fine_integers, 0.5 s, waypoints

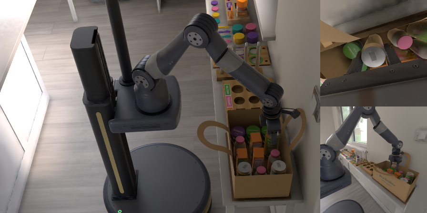R 533 -231 126, 9 0 -100, 0 -100 0, 52. Base. Camera 257 -1338 1468, -9 69 -72, 99 2 -11
53283,-23139,12638,-31362,-4,-1461,5250,0,0,0

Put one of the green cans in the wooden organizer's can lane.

53491,-22179,25516,-31355,13,-1516,4754,-1,5,0
